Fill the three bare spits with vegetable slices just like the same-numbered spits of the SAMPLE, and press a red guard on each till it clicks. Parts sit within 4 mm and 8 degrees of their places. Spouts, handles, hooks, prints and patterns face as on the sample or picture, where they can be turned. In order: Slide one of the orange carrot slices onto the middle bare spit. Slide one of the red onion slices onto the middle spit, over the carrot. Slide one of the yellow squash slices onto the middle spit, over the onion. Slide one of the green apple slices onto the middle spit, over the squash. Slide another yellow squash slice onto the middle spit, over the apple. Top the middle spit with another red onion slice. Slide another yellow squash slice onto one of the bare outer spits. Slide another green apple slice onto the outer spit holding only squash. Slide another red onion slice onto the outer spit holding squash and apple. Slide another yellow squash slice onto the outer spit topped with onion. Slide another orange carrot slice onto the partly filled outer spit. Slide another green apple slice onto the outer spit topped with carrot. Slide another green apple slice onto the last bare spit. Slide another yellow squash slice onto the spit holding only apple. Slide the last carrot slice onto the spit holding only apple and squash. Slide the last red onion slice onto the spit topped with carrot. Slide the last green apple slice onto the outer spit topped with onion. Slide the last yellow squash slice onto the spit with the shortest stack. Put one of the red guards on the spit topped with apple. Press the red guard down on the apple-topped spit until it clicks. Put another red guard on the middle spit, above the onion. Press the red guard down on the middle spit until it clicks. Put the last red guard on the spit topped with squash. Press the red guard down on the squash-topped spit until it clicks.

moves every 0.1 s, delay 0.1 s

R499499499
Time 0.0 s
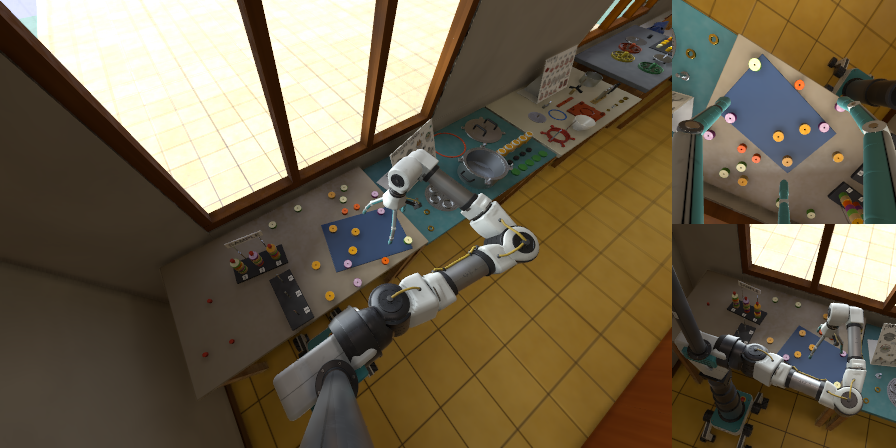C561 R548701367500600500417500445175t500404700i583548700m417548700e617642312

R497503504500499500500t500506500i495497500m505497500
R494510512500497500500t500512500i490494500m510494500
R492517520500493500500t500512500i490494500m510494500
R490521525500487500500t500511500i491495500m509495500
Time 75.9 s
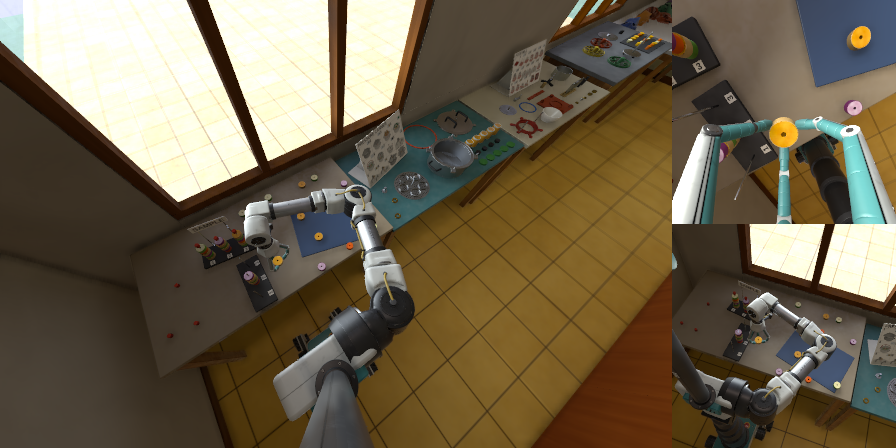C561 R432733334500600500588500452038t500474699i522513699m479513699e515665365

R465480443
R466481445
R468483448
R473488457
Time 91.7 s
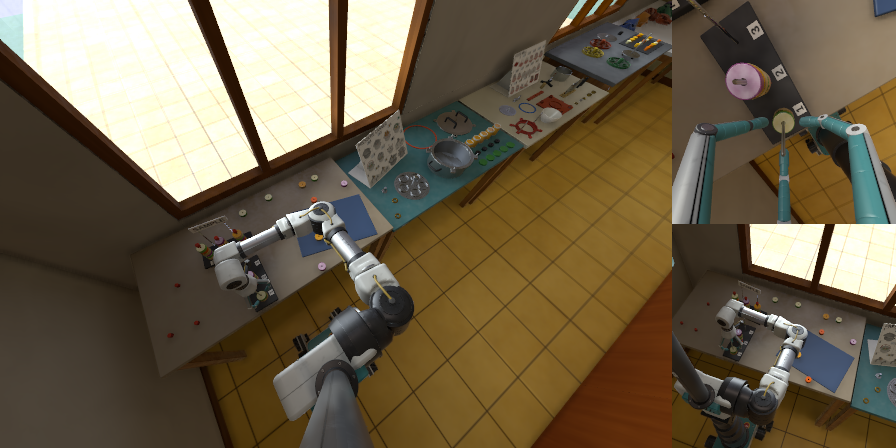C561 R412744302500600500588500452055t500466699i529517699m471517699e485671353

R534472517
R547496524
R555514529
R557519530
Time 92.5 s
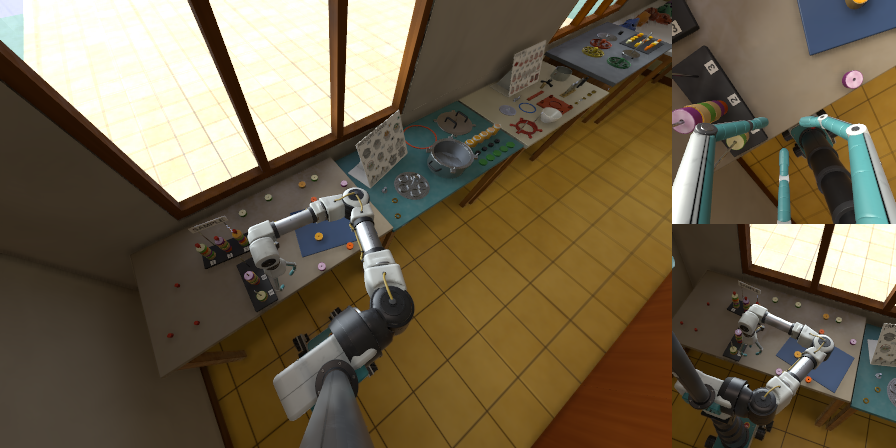C561 R442740319500600500588500452055t500466699i529517699m471517699e517668365

R556520529
R556520529e573498495
R554520528e571496491
R550519526e565494488
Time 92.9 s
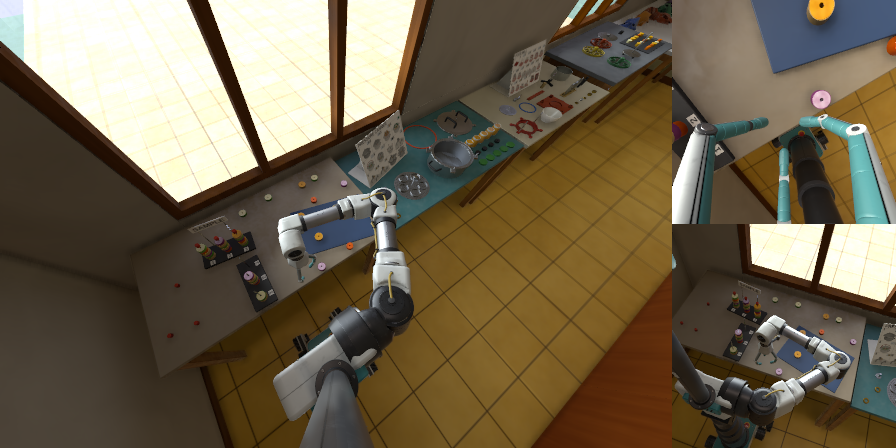C561 R462747329500600500588500452055t500466699i529517699m471517699e542670365

R540518521e552498487
R529517515e538500489
R516514508
R506512503
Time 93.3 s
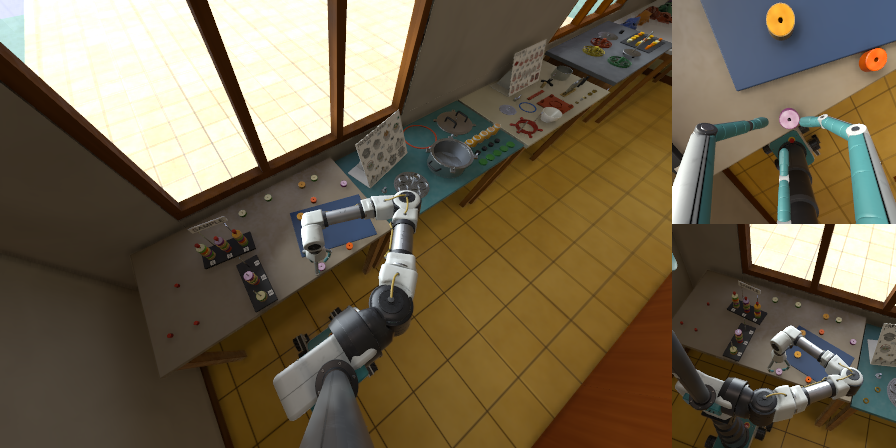C561 R476754338500600500588500452055t500466699i529517699m471517699e560669361

R500508500
R499505498
R499502498
hold
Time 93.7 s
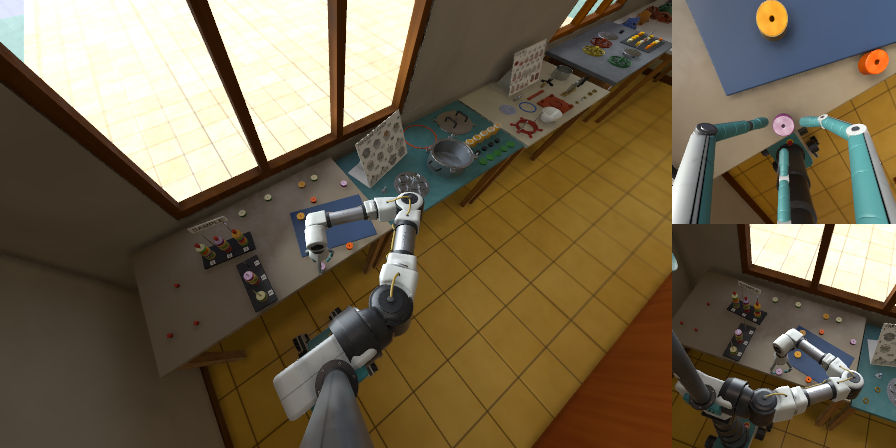C561 R478757339500600500588500452055t500466699i529517699m471517699e562670360

hold
hold
R500508499t500501500i498499500m502499500
R501517498t500505499i493496498m507496498
R501522498t500501500i499499500m501499500
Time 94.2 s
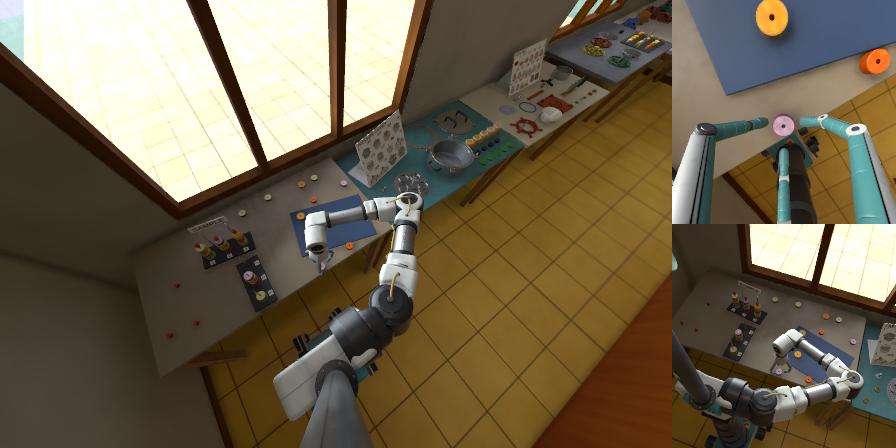C561 R478758339500600500588500452054t500466699i529517699m471517699e562670360

R500519498t500505499i494497499m505497499
R499513499t500500501i500500501m500500501
R499507498t500506501i497498501m503498501
R500503499t500503501i497499501m502499501
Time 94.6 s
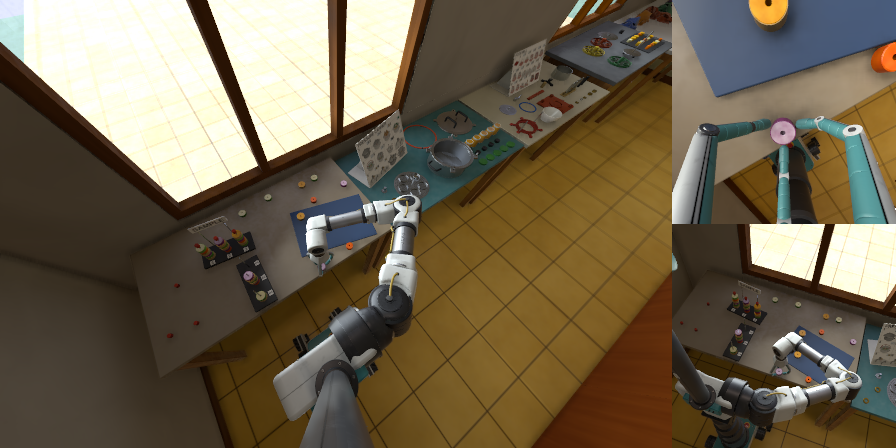C561 R478766339500600500588500452043t500471699i523513699m477514698e562673360

R500500499t500505500i496498500m503498500
hold
Rt500506498i493496498m507496498
Rt500510497i488493496m512493496
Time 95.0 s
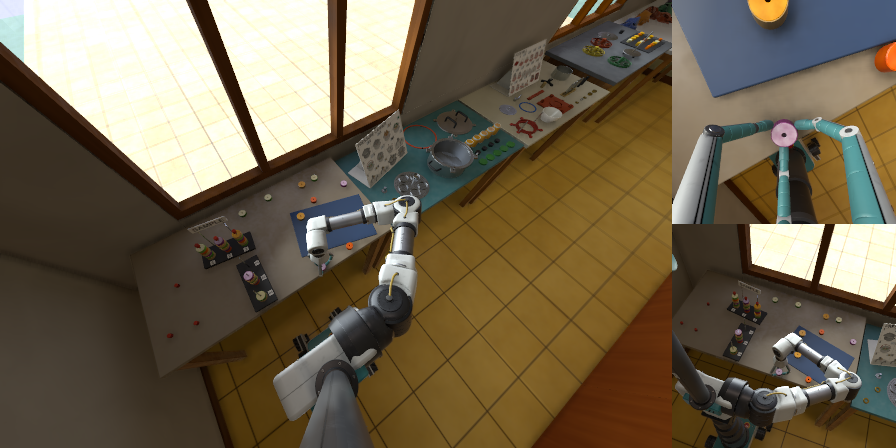C561 R478767339500600500588500452037t500475700i521513699m478513699e561674360

R499497498t500507498i491494497m510494497
R496487496i491494497
R490475493
R477467486t500507498i490495497
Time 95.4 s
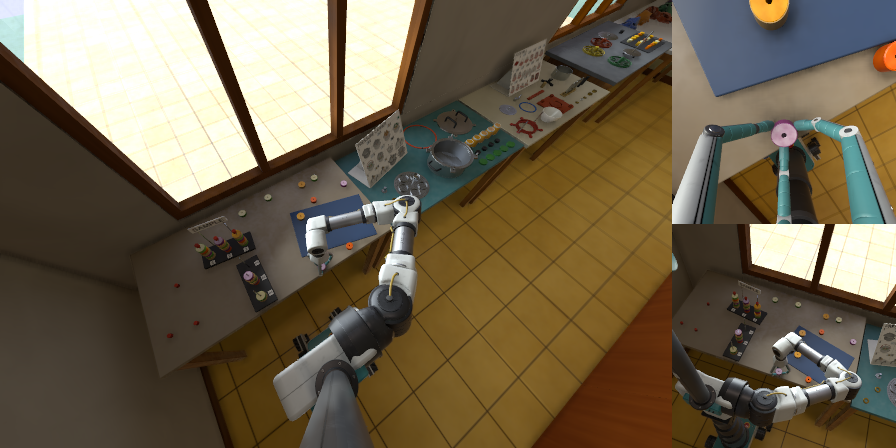C561 R478764338500600500588500452034t500477699i520512699m480512699e561673360

R464465479m510494497e463493512
R453466474
R449468472i489494497
R449469471m511493497
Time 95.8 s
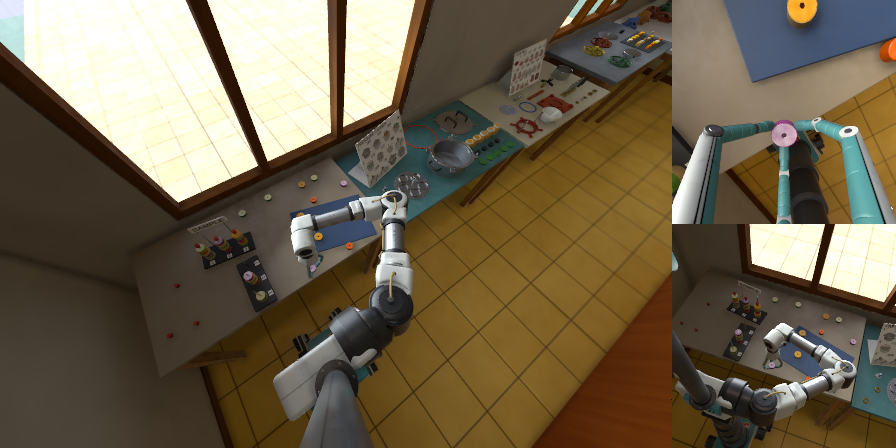C561 R465753332500600500588500452034t500477699i520512699m480512699e549671364

R450470471t500508499
R450470471t500508498
R449470471i489493497m512493497
R449470471i488493496
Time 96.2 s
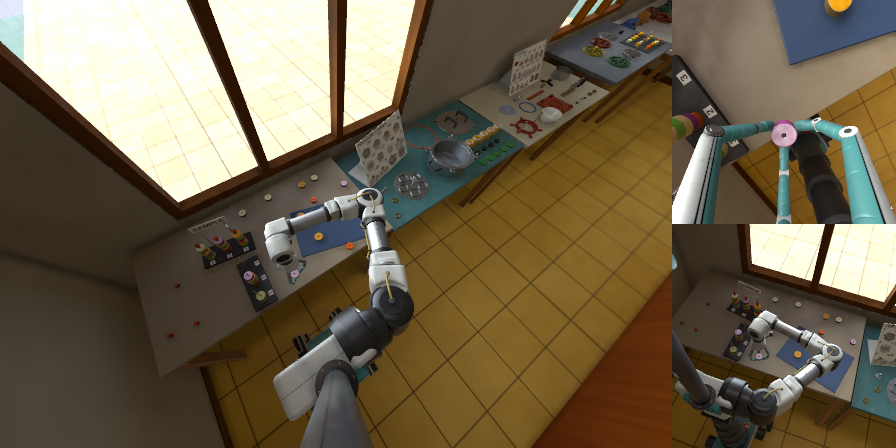C561 R448743322501600500588500452034t500477699i520512699m480512699e527670366

R449470471t500509498m512493496e441486491
R449470471
R450470471500500501500m513493496
R451473472
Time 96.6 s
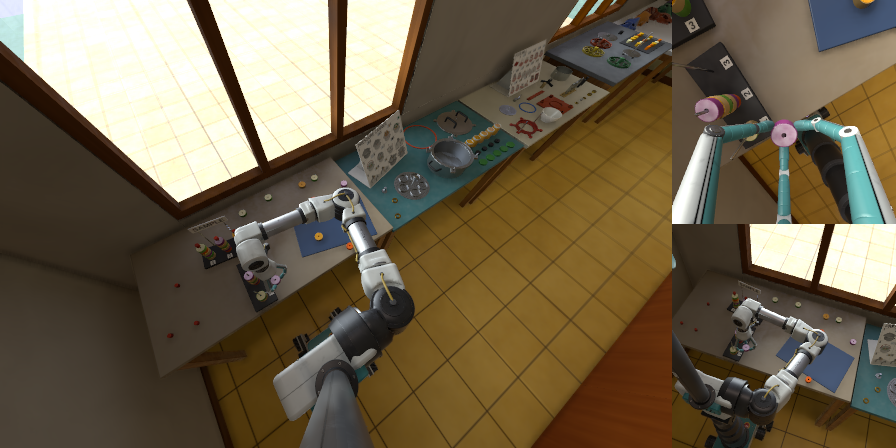C561 R430732312501600500588499452033t500477699i520512699m480512699e505666363

R455476473
R461483477
R470490482
R483499489
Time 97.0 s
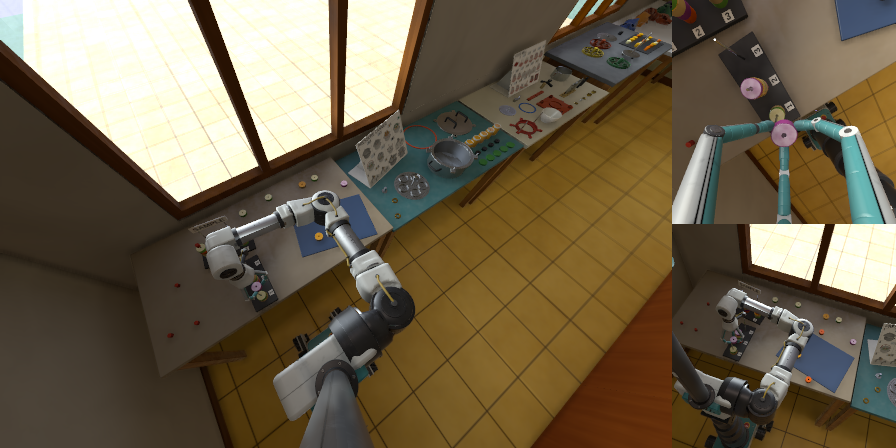C561 R415725304500600500588500452033t500477699i520512699m480512699e488662357

R493505495
R499508498
R500507499
R500505499
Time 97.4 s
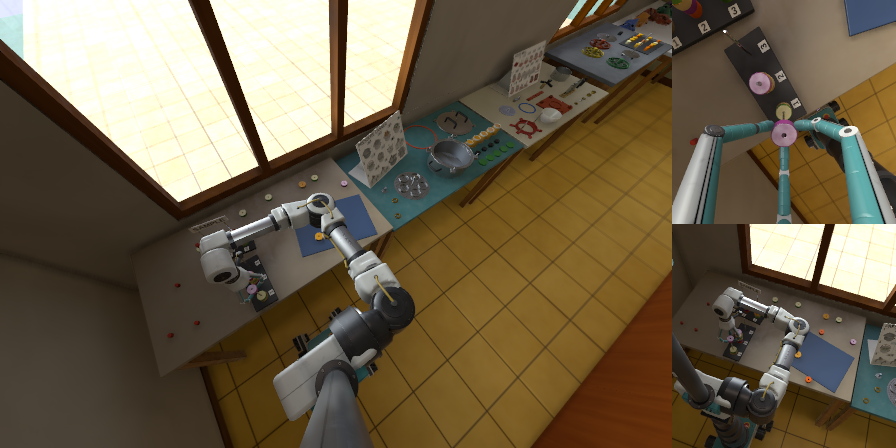C561 R412727303500600500588500452033t500477699i520512699m480512699e484662354

hold
R500501499
hold
hold
hold
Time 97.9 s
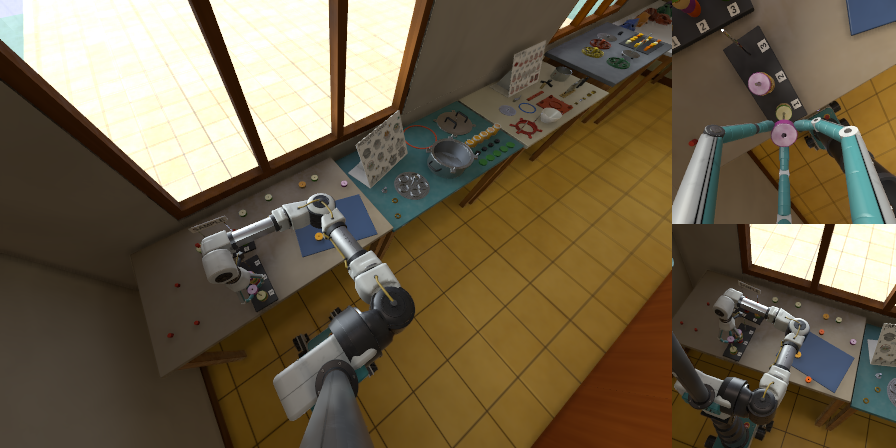C561 R412728303500600500588500452033t500477699i520512699m480512699e484663354

R499502498
R499504498
R499506498
R499506499
R499507499
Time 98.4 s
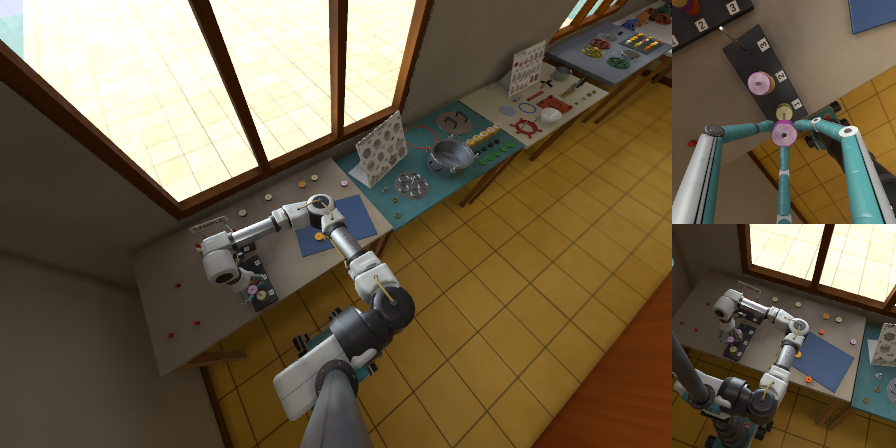C561 R412729303500600500588500452033t500477699i520512699m480512699e484663354

R500510499
R500520498
R500531498
R500543498
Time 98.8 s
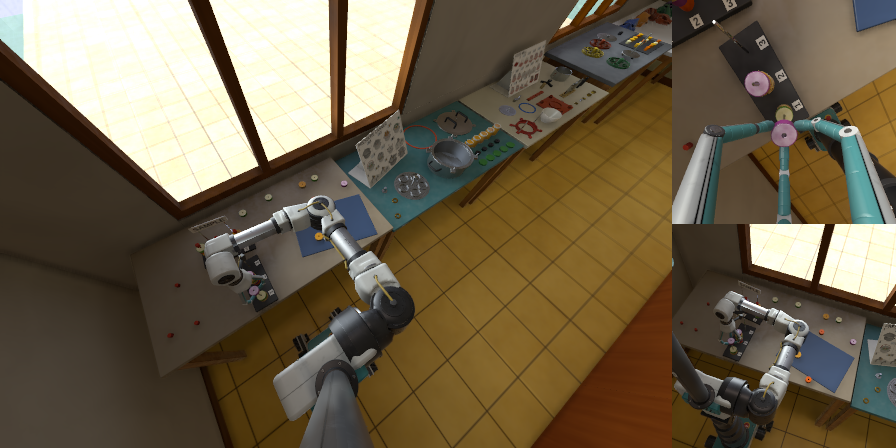C561 R412735303500600500588500452033t500477699i520512699m480512699e484665354

R500548499
R500544499
R500535499t500507498i490495497m509494497
R500521499t500502499i497498499m503498499
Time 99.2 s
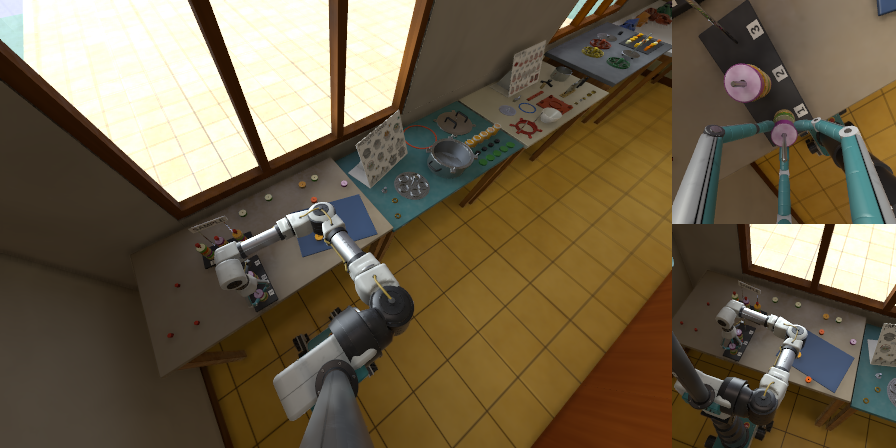C561 R412749303500600500588500452033t500477699i520512699m480512699e485674353

R500510499t500499500i501500500m499500500
Rt500499500i501501500m499501500
Rt500498500i501501500m499501500
Ri502501500m499501500
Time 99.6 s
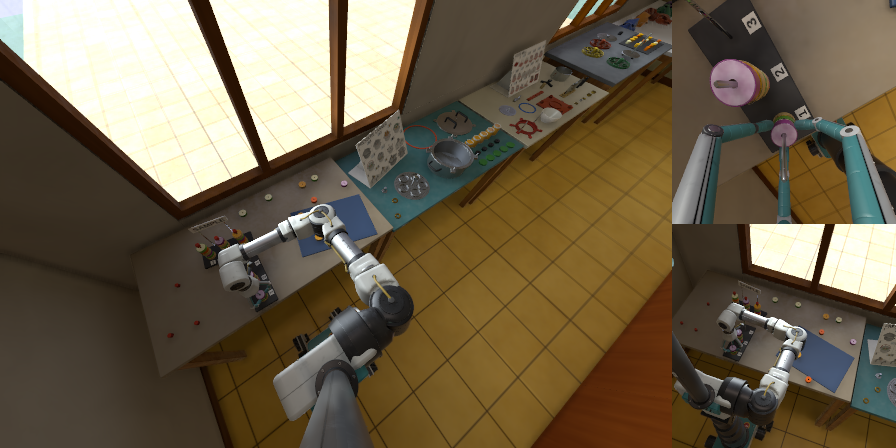C561 R412755303500600500588500452037t500475699i521512699m478513699e486676352

R499499498
hold
R499497498t500497500i503501500m497501500
R500486499t500491500i508504500m492504500
R500472499
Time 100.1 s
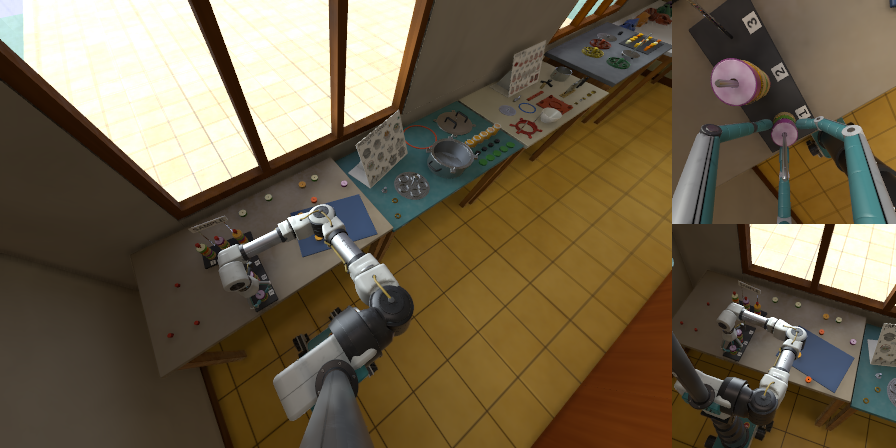C561 R412754303500600500588500452044t500472699i525514699m476514699e486676352

R500454499
R501444500
R507442508
R516450518
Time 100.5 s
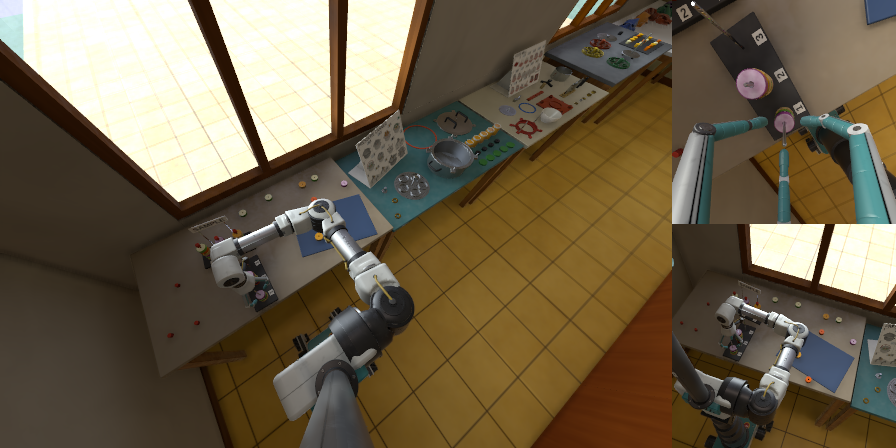C561 R412739303500600500588500452058t500465699i531517699m470518699e485670354

R527471531
R535491541
R540507547
R541513548
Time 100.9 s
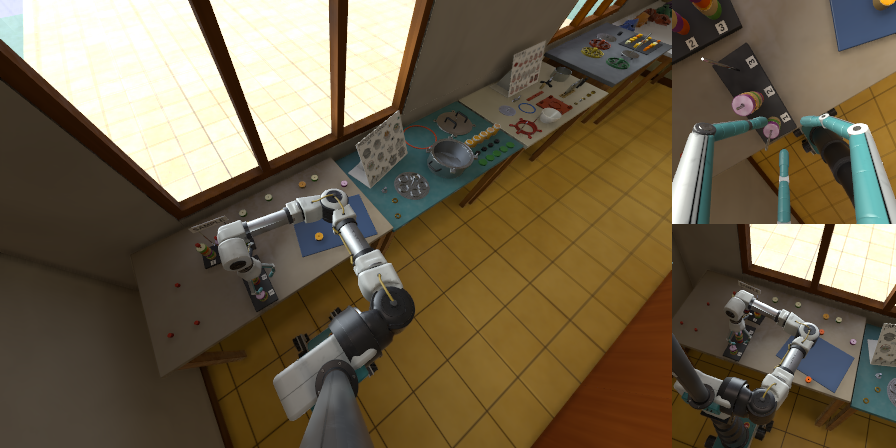C561 R422730315499600500588501452058t500465699i531517699m470518699e495663360

R541515548
R540515548
R540515548
R540516547
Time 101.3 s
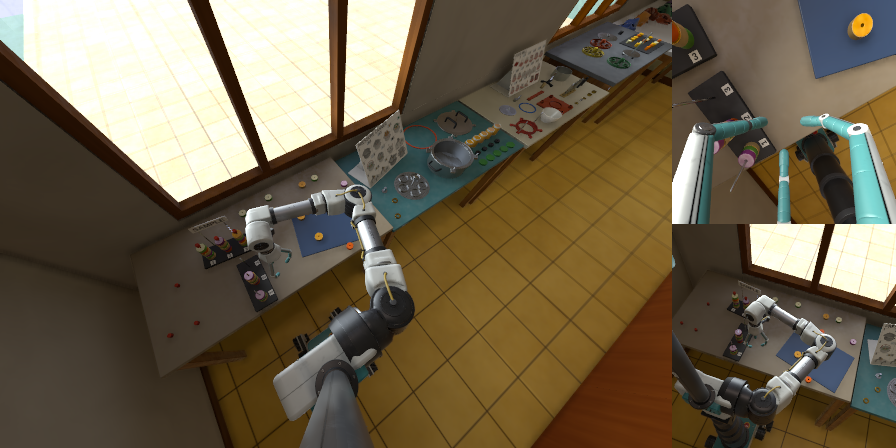C561 R436735332499600500588500452058t500465699i531517699m470518699e516665365

R539516547
R540516547
R540515548
R540515548
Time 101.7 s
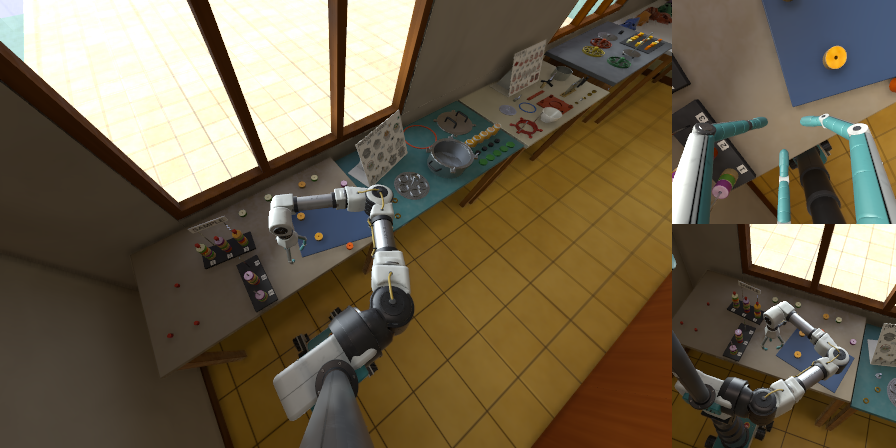C561 R450741349500600500588500452058t500465699i531517699m470518699e535666366

R540515548
R539515547
R538515545
R535515542e530496493
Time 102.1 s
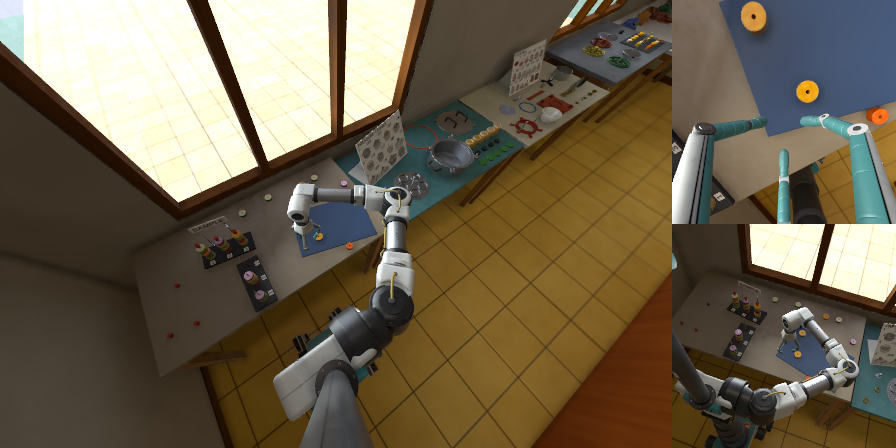C561 R464747366500600500588500452058t500465699i531517699m470518699e551667364

R528515534e523498494
R520514524
R511512513
R504511505
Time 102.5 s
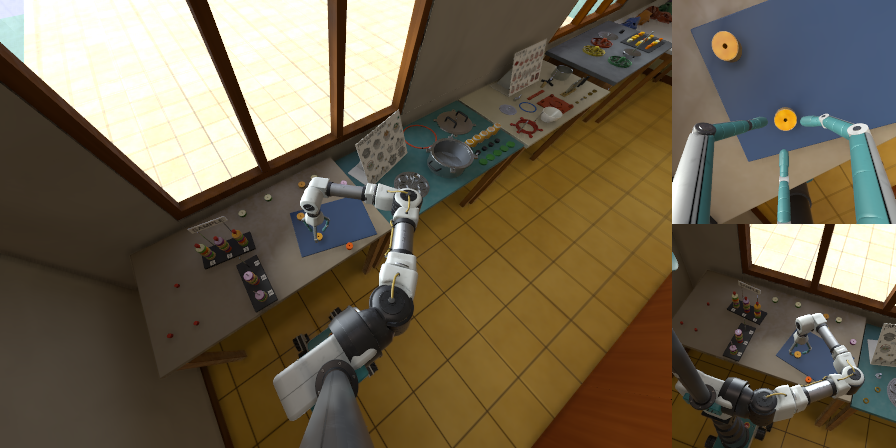C561 R473752378500600500588500452058t500465699i531517699m470518699e559666362

R501508500
R499505498
hold
hold
